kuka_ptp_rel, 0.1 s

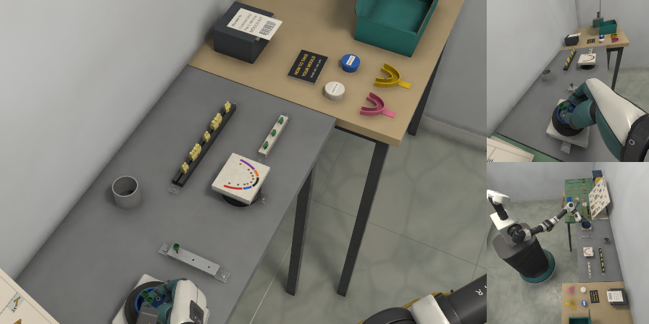R joints 61 -11 42 -65 -94 145, 685 -285 105, 61 -45 -66, -59 -80 0, 0, tips 15 36 124, 16 57 125, 7 44 63, -10 42 56, -22 42 51. Torso joints 277. Base. Camera 610 202 1087, -10 -60 -79, -99 16 0

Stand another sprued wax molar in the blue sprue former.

PTP_REL {A1 -0.05, A2 0.00, A3 -0.11, A4 0.00, A5 0.08, A6 0.14}
GRIP(0.0)
